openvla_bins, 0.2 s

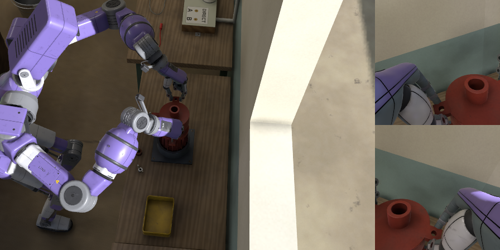R -53 18 1667, 2 21 98, 100 8 -4, 8, tips 15 32 124, 15 64 125, 6 44 63, -10 42 56. L -42 -99 1741, -3 79 61, -100 -5 2, 8, tips 15 -31 124, 16 -63 125, 6 -45 63, -10 -43 56. Base. Camera 2404, 4 -54 -84

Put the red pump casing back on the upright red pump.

128 129 129 128 125 127 0 128 128 128 128 128 128 128 128 128 128 128 128 128 129 129 128 126 129 0 128 128 128 128 128 128 128 128 128 128 128 128 128 128 128
